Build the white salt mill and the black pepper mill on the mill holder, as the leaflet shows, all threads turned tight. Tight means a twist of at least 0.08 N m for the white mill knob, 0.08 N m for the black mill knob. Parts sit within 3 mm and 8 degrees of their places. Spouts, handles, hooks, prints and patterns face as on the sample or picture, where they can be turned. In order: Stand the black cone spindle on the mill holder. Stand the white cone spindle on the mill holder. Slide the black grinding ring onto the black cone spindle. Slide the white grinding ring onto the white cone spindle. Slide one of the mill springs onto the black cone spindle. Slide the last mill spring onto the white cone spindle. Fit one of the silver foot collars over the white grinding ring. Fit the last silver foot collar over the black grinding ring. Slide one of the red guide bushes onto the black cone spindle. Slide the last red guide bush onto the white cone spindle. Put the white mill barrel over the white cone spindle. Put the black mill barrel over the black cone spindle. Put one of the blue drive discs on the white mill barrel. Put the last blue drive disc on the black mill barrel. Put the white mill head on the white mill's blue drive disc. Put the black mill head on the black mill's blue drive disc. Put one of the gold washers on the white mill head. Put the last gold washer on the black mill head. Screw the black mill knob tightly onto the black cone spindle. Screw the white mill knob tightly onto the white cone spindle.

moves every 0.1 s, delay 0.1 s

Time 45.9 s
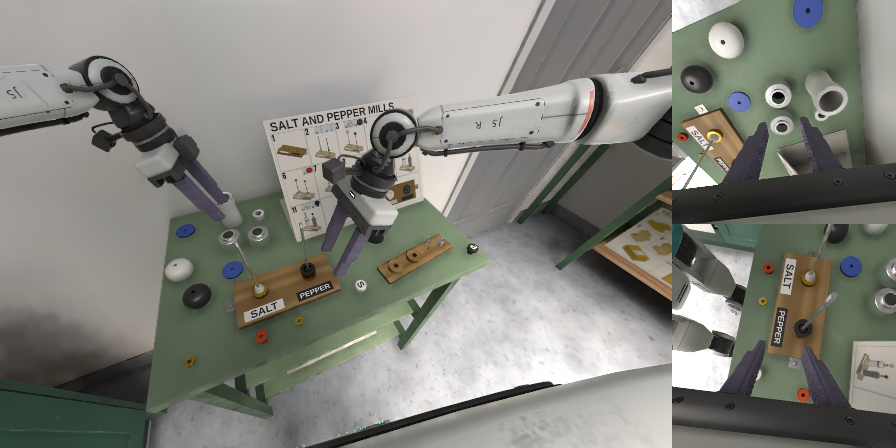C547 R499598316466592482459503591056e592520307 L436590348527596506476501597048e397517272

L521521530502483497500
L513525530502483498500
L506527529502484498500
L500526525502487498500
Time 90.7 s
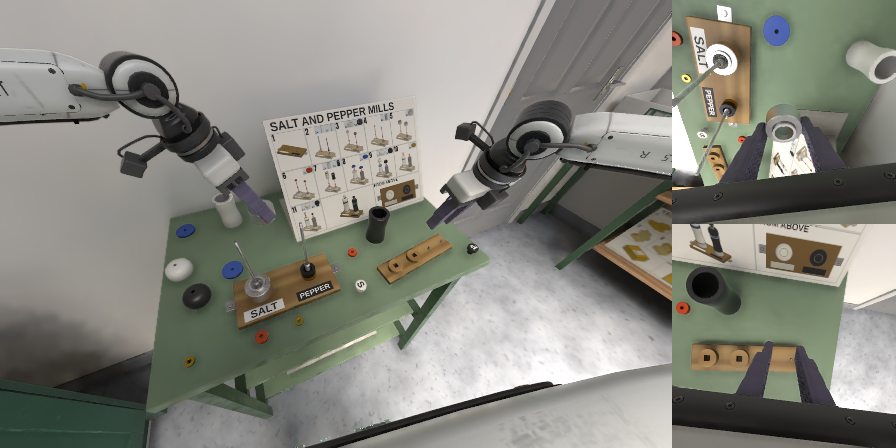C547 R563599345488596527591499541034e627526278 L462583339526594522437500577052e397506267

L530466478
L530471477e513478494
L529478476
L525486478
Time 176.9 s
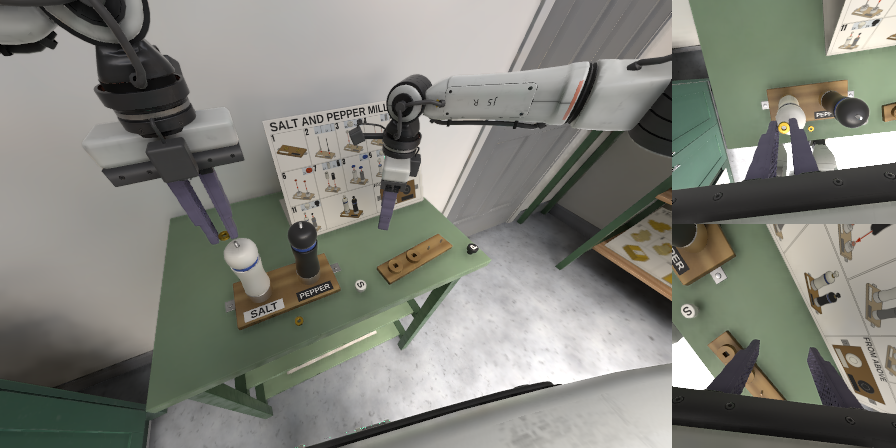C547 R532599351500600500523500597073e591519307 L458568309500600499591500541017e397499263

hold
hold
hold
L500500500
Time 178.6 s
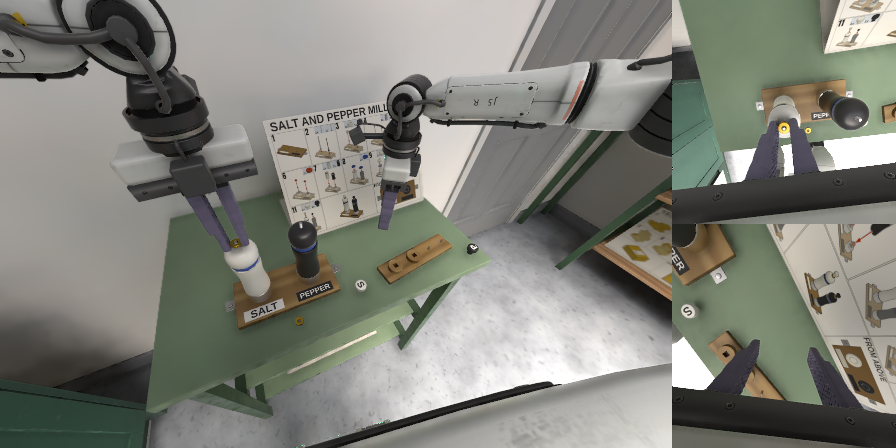C547 R532599351500600500523500597073e591519307 L460573308500600500591500541017e399501265

hold
L500501500
hold
hold
L500500500500500500523
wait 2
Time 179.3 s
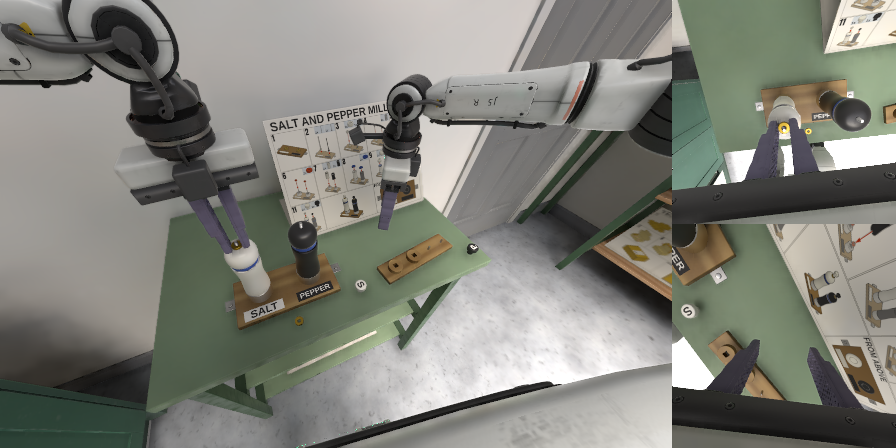C547 R532599351500600500523500597073e591519307 L460574308500600500591500541017e398501265

hold
hold
hold
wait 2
L500494500
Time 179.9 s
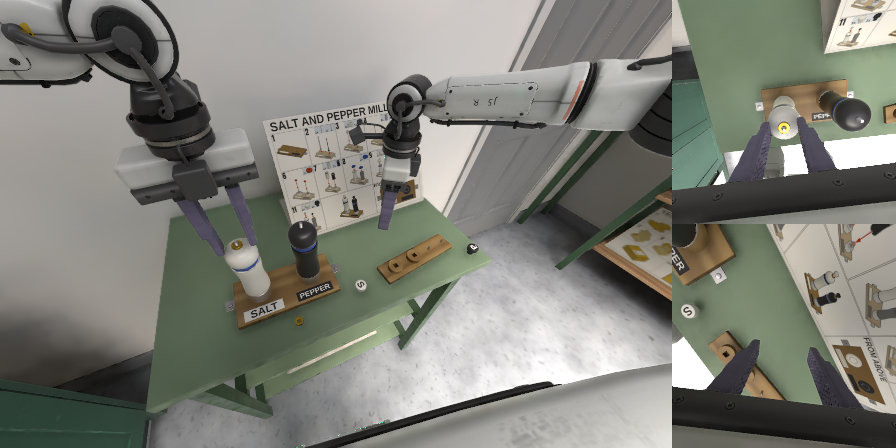C547 R532599351500600500523500597073e591519307 L460574308500600500591500541040e398501265

L501489499
L503488494
L506492487
L512502478e502492496
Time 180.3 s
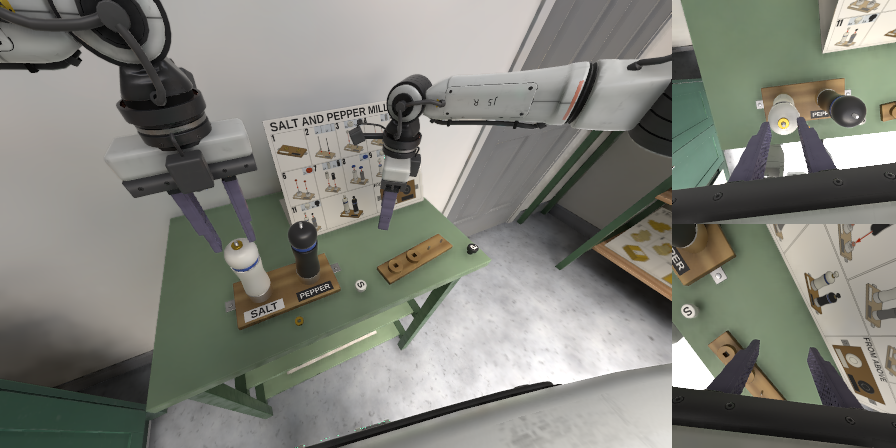C547 R532599351500600500523500597073e591519307 L461570307500600500591500541040e399500264

L519514471500500500492
L523528471
L524539477
L522546486e517510519
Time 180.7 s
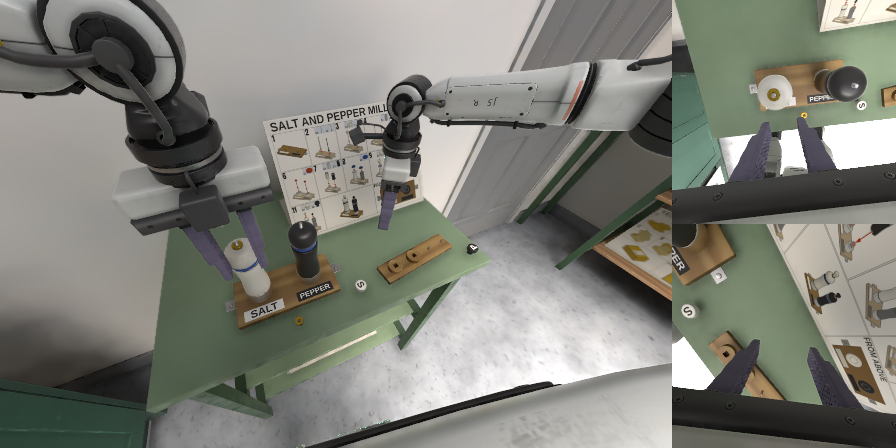C547 R532599351500600500523500597073e591519307 L468576296500600500591500541040e400498265

L521549493e520513521
L519549498
L516546502
L513539504
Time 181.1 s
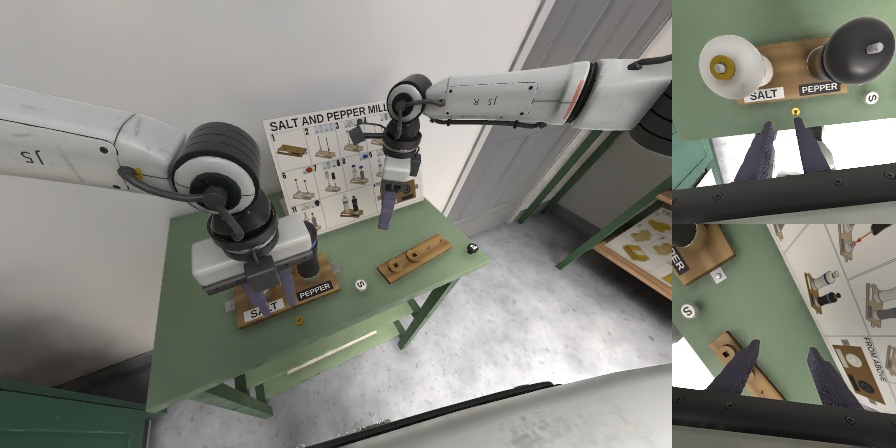C547 R532599351500600500523500597073e591519307 L477597292499600500591501541032e409504274

L510531504
L507521503
L504512502
L501505501
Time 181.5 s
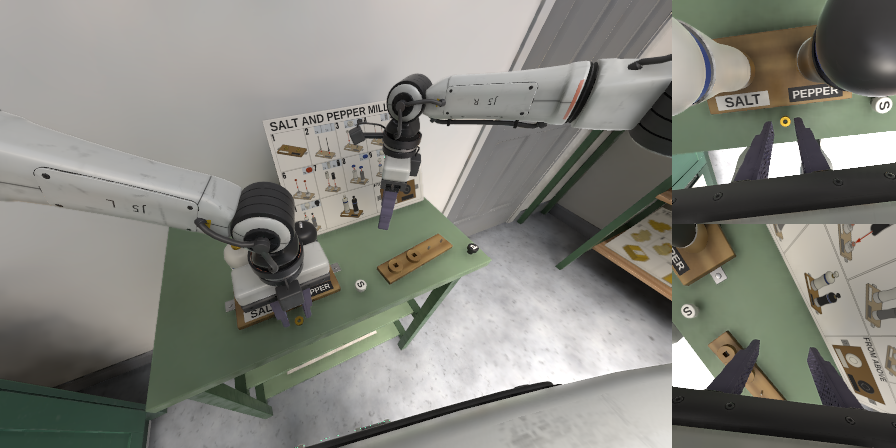C547 R532599351500600500523500597073e591519307 L482611293500600500591500541032e415512281

hold
hold
hold
L500505500
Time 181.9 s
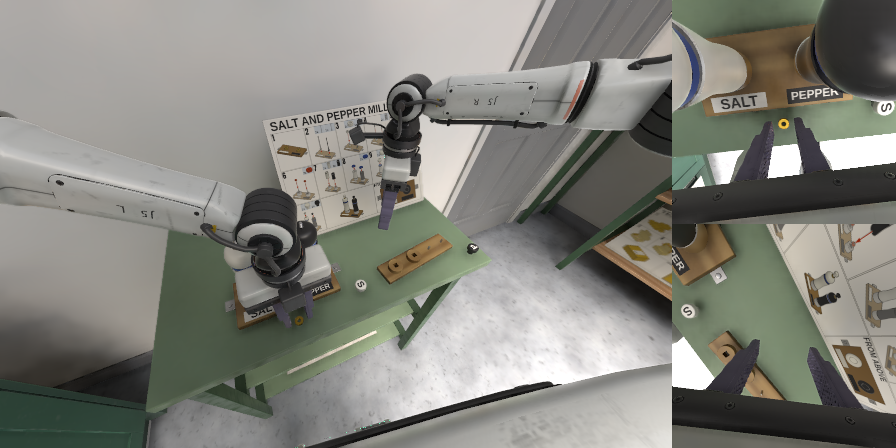C547 R532599351500600500523500597073e591519307 L482613293500600500591500541032e416513281

L500509499
L500510499e504502502
L500509500
hold
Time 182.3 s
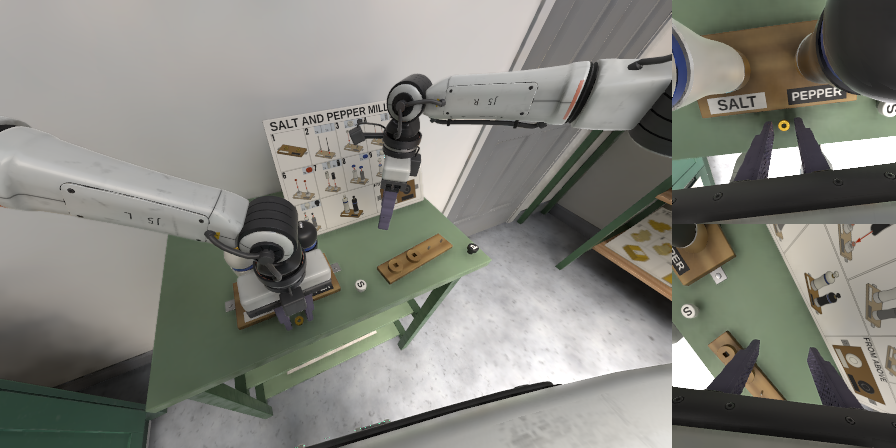C547 R532599351500600500523500597073e591519307 L482615293500600500591500541032e417514282

hold
L500500500500500500478
hold
hold
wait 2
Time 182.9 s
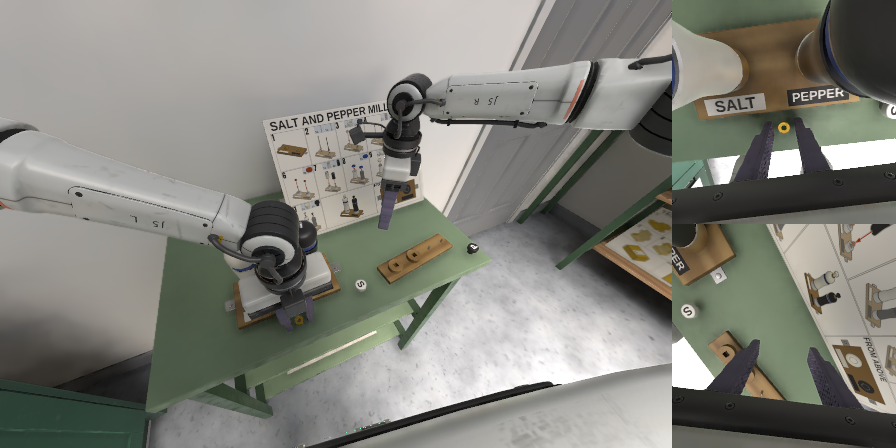C547 R532599351500600500523500597073e591519307 L482617293500600500591500541032e417514282

hold
hold
hold
L500494500
L500487500
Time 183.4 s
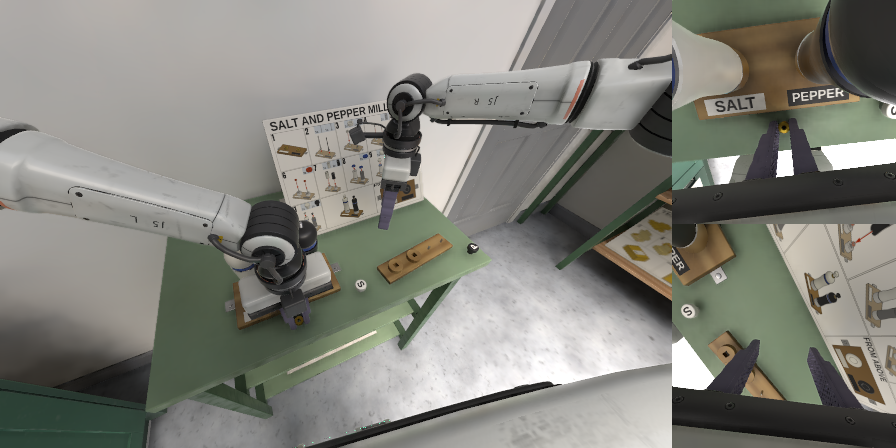C547 R532599351500600500523500597073e591519307 L482617293500600500591500541016e417514282

L500476501
L501466502
L502457504
L503451506
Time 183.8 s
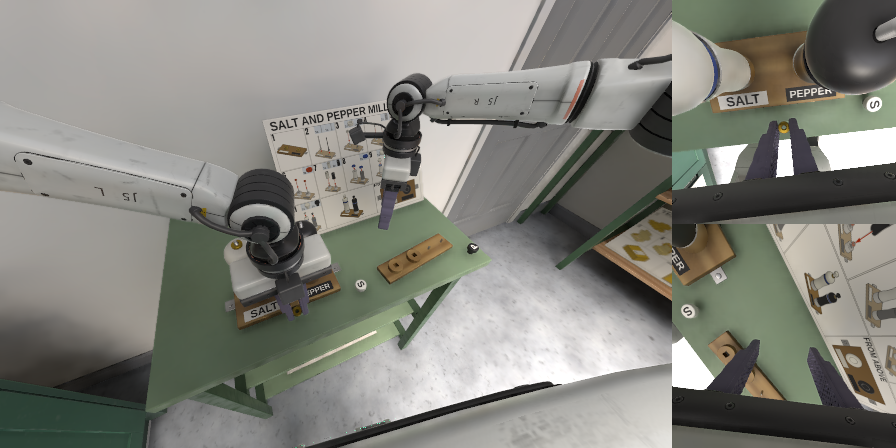C547 R532599351500600500523500597073e591519307 L483605294500600500591500541016e415509280

L503449510e500478489
L504451513e503479491
L505453519e506484494
L504456524
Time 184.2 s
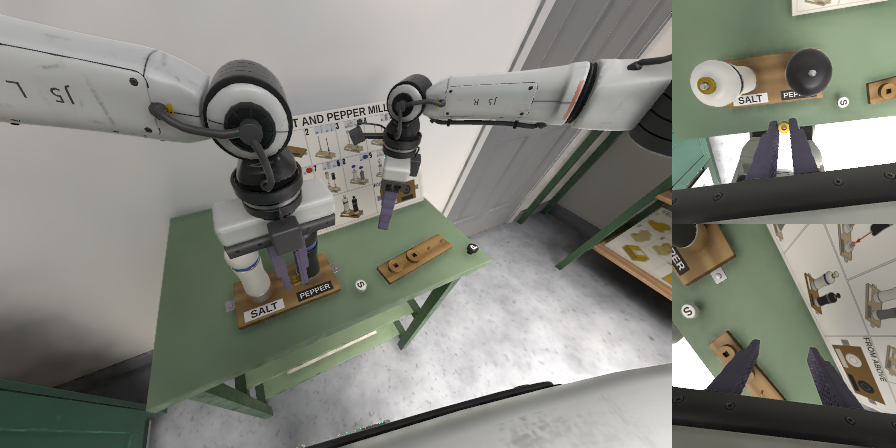C547 R532599351500600500523500597073e591519307 L484583299500600500591500541016e414500275

L503465530
L501475535
L499487534
L498497529
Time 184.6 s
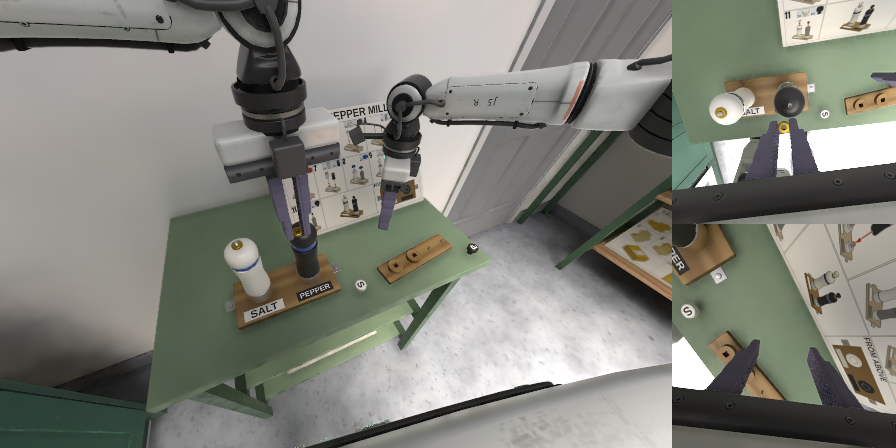C547 R532599351500600500523500597073e591519307 L485568313500600499591500541016e419498275

L498501520
L499501512
L499501506
hold
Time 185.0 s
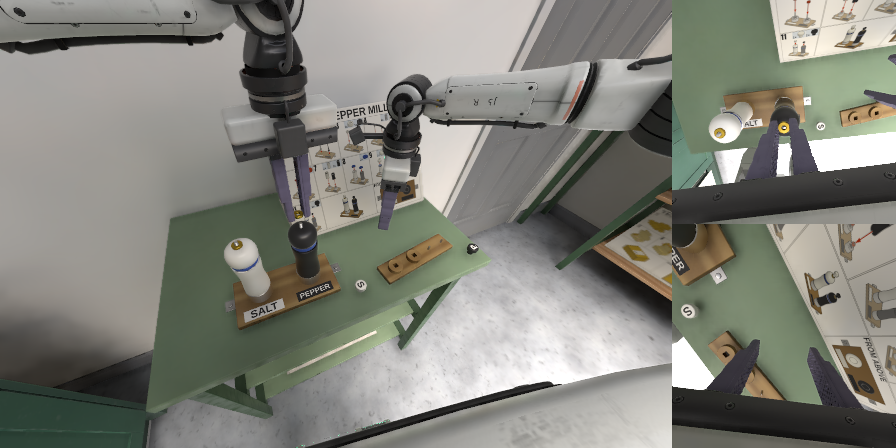C547 R532599351500600500523500597073e591519307 L485568320500600500591500541016e423500278

hold
hold
L501501499
L501502497
L502502496
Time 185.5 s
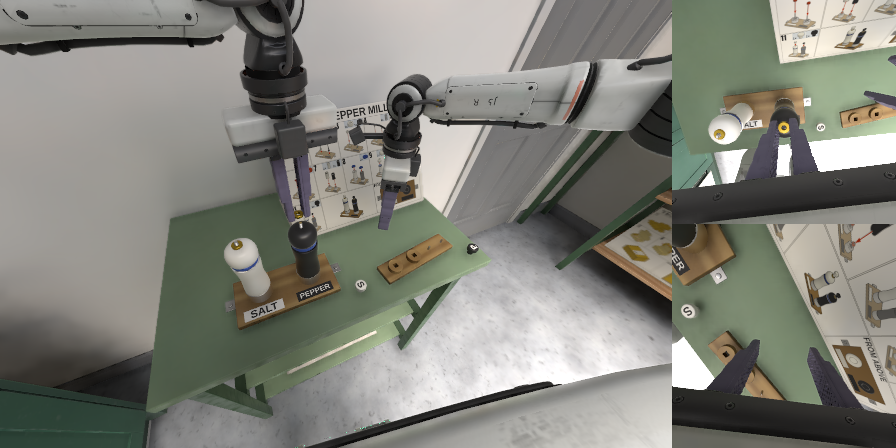C547 R532599351500600500523500597073e591519307 L485569320500600500591500541016e423500278

L502502496
L502503497
L501504498
L500505498
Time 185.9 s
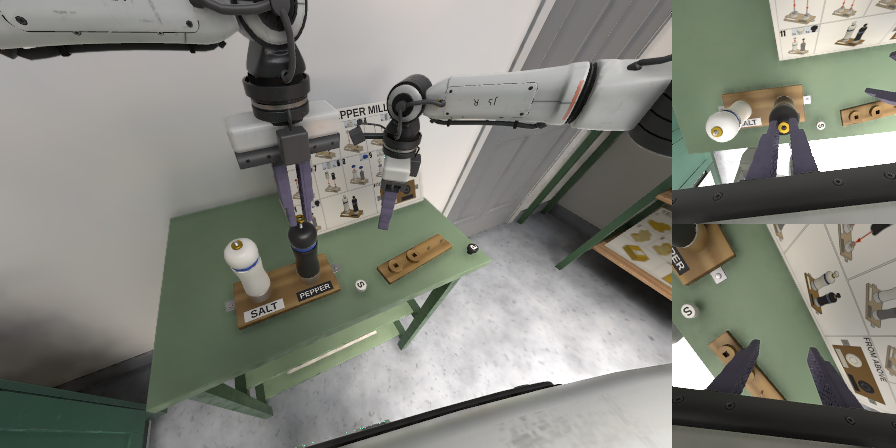C547 R532599351500600500523500597073e591519307 L485570319500600500591500541016e422500278

L500505499
L500505500e501498499
L500505500e501498499
L500505500
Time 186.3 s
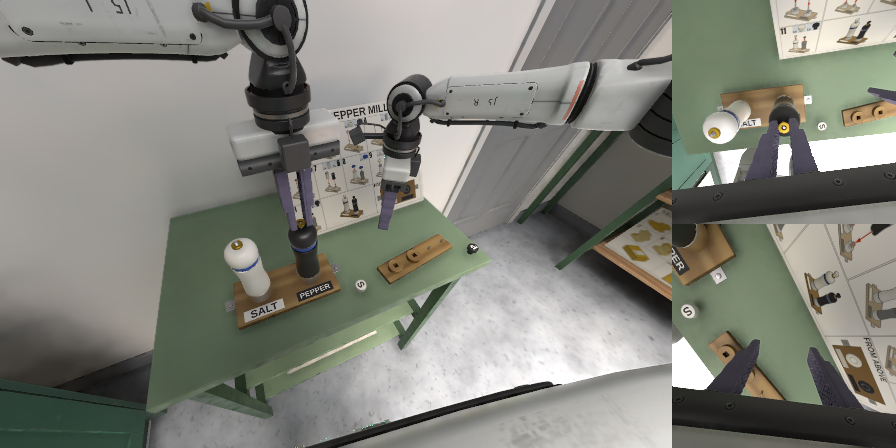C547 R532599351500600500523500597073e591519307 L485572319500600500591500541016e422500278

L500505500
L500504500
hold
hold
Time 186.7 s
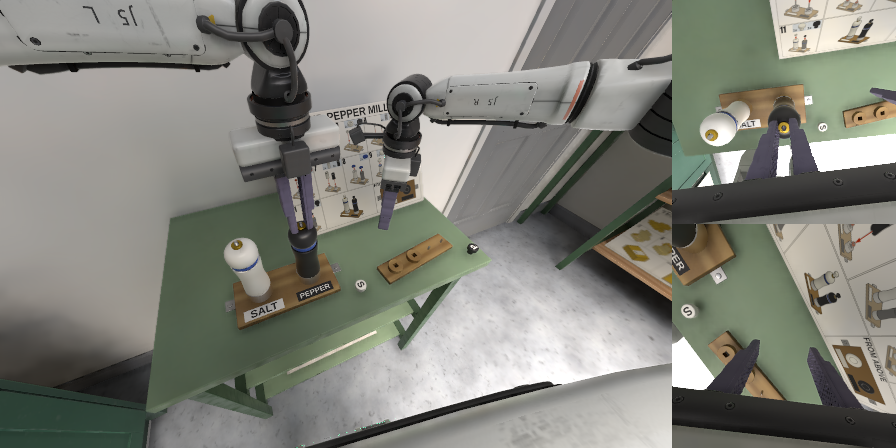C547 R532599351500600500523500597073e591519307 L485574318500600500591500541016e422501278

L500500500500500500524
hold
hold
hold
hold
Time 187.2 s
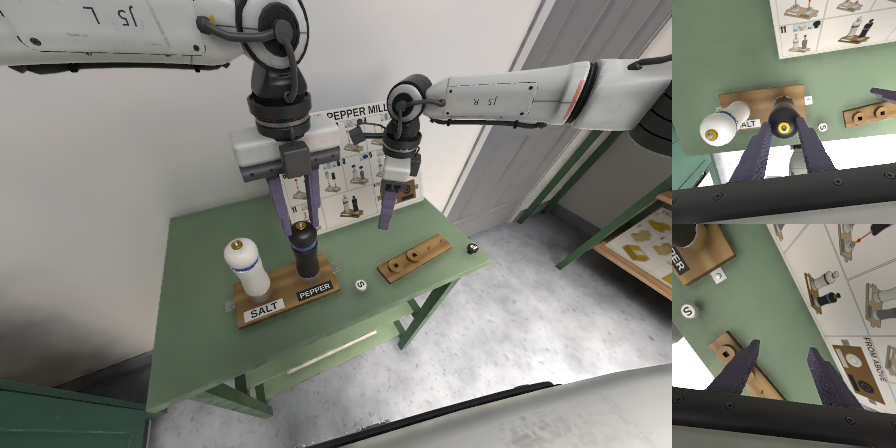C547 R532599351500600500523500597073e591519307 L485574318500600500591500541038e422501278

hold
R506500499500497500500 L500494500
R513501496500494500500 L499488500
R524502493500489500500 L493485502
R534502490500484500500e528501485 L484486505
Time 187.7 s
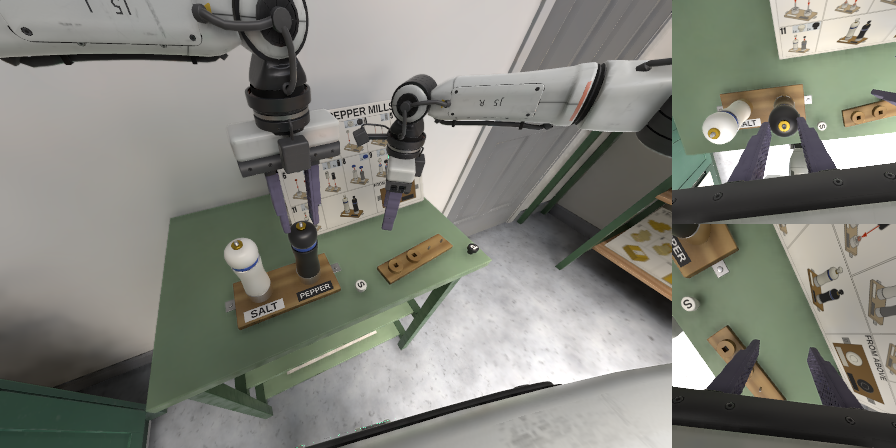C547 R534599351500600500519500598073e594519306 L485571318500600500591500541040e422500278

R539502489500482500500e532501481 L470491509
R541502489500482500467 L458496513
R541503489500481500500 L450501515
R541504489500481499500 L447505515
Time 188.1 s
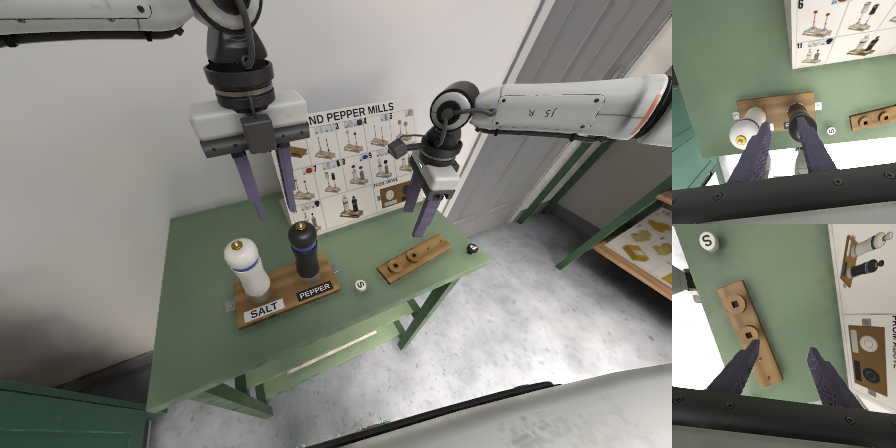C547 R551601346500600501492499600073e608521298 L473567322500600500591500541040e414500275

R541504489499481499500 L447508515
R541505489499481499500 L448510514e476509489
R540507490500481499500 L448512514e479509489
R539509490500482500500 L448513514e481511491
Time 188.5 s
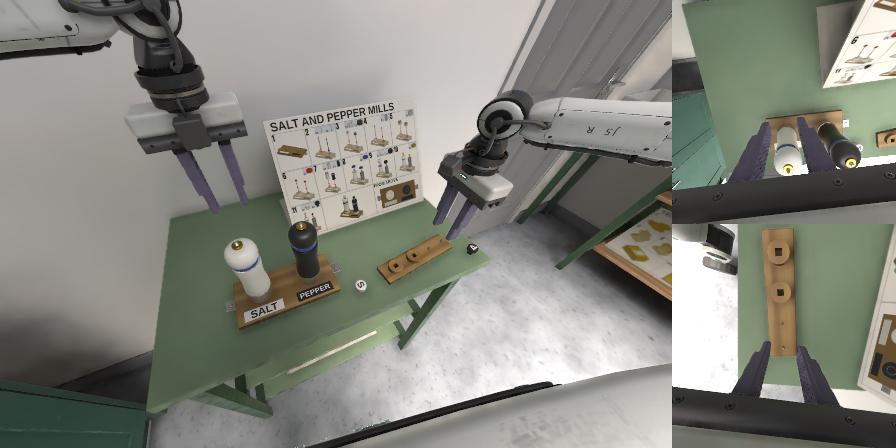C547 R569602341500600501464499593040e620525287 L449571329501600500591500541040e402505270

R535511491499483500500 L448515514
R529511493499485499500 L450516513
R520509495500490499500 L451517513
R512506497500494500500 L454517512
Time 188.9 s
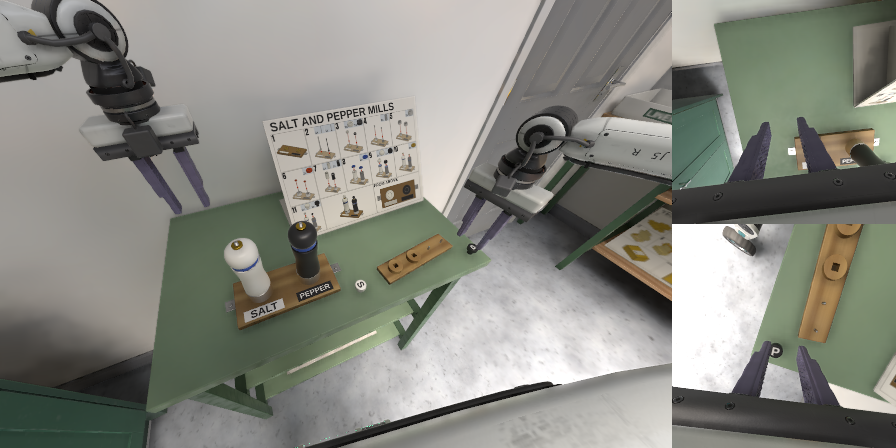C547 R583606338499600500443499582040e628530277 L429576334501600500591500541040e394511267

R505503499 L461516510
L470514508
R500500500 L480509506
L489505503
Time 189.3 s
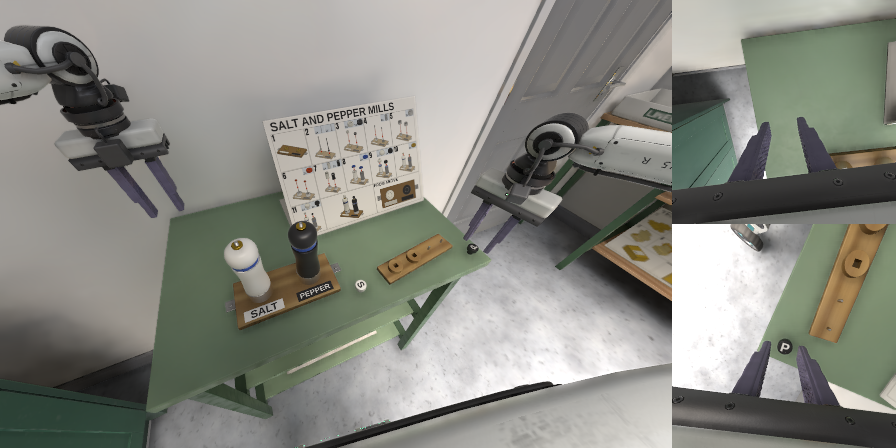C547 R588608336499600500436499577040e629531274 L411583339501600499591500541040e391516267

L495503501
hold
hold
hold
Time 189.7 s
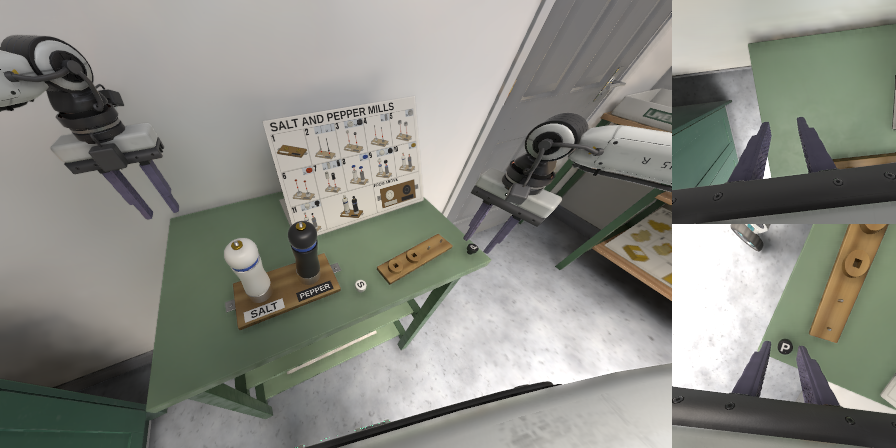C547 R588608336500600500437500577040e629531274 L406586340500600500591500541040e391518267

R500503500
R500507500
R499511501
R499514501
R500512500
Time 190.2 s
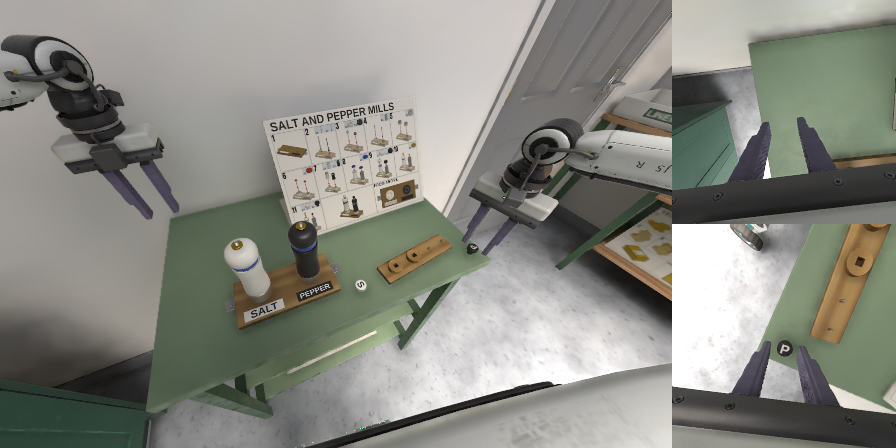C547 R587611337500600500437500577040e629531275 L406586340500600500591500541040e391517267

R499507500
R499503500
hold
hold
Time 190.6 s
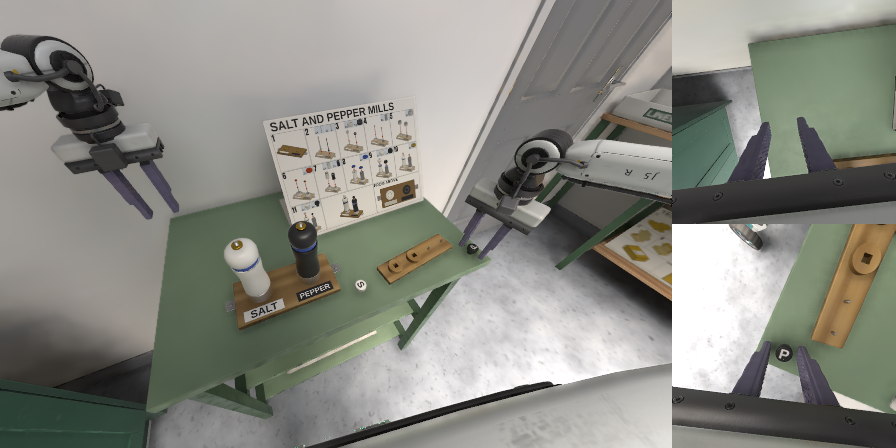C547 R587615337500600500437500577040e629532276 L406586340500600500591500541040e391517267

R500500500500500499478
hold
R500500500500500500500
hold
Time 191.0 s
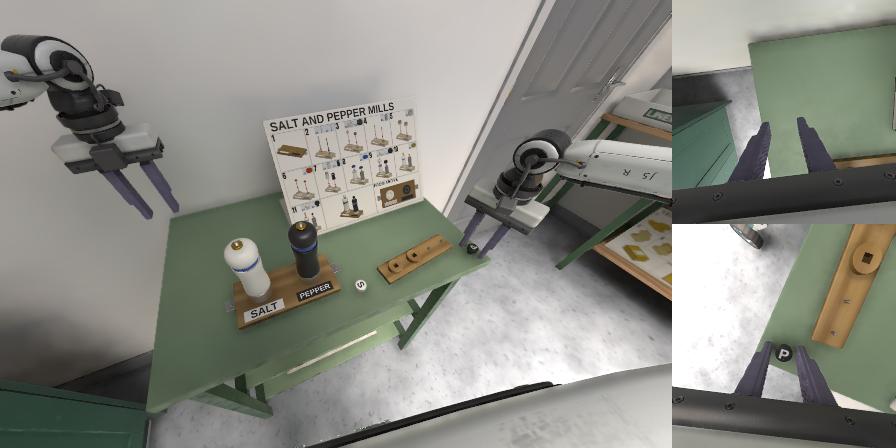C547 R587615337501600500437500577037e629532276 L406586340500600500591500541040e391517267

hold
hold
R500500500500500500494
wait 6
R498494500500499500500
R495487499500498500500
R486479497500494500500
